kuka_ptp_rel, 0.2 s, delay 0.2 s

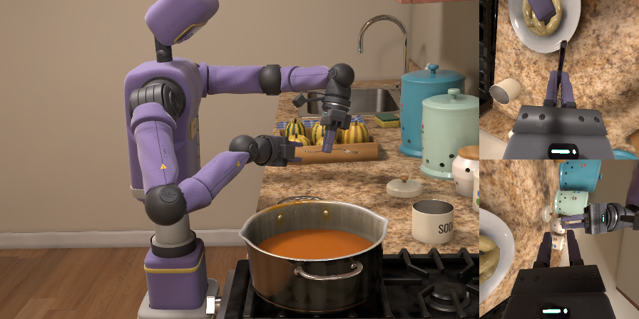R joints 13 51 -28 138 45 -36 91, 338 -47 165, 62 73 -29, 9 29 95, 24. L joints 87 14 -75 60 101 -94 62, 410 3 158, -22 -33 -92, -29 92 -26, 6. Torso joints 446. Camera 378 -1395 591, -12 94 -31, 99 11 -7

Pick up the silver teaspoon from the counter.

R: PTP_REL {A1 2.32, A2 -3.25, A3 -2.11, A4 -2.19, A5 -1.15, A6 -1.42, A7 -0.69}
L: GRIP(3.9)
